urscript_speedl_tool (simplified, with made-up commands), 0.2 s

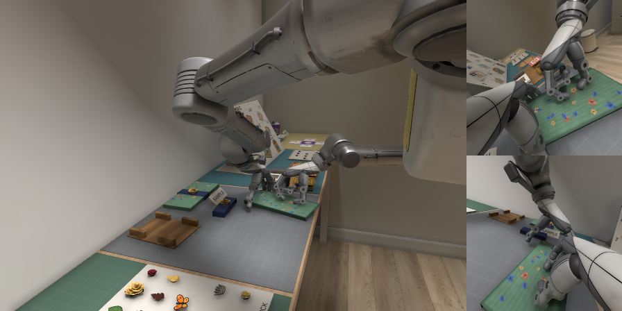R 163 404 887, -27 93 -25, -88 -14 46, 12, tips 16 30 122, 18 71 124, 7 47 80, -11 44 71. L 79 404 915, 7 100 -5, -53 -1 -85, 104, tips 8 20 128, 25 -130 124, 6 -130 125, -11 -127 122. Camera 426, -1 27 96, 100 4 0

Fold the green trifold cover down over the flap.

right: speedl(in_tool([0.000, 0.000, 0.000, 0.00, 0.00, 0.00]), a=5)
right: rq_move(224)
right: set_thumb([0.000, 0.000, 0.000])
right: set_index([0.000, 0.000, 0.000])
right: set_middle([0.000, 0.000, 0.000])
right: set_ring([0.000, 0.000, 0.000])
left: speedl(in_tool([0.002, -0.012, -0.004, 0.00, 0.00, 0.00]), a=5)
left: rq_move(0)
left: set_thumb([-0.003, 0.010, -0.003])
left: set_index([0.000, 0.000, 0.000])
left: set_middle([0.003, -0.011, -0.012])
left: set_ring([0.000, 0.000, 0.000])
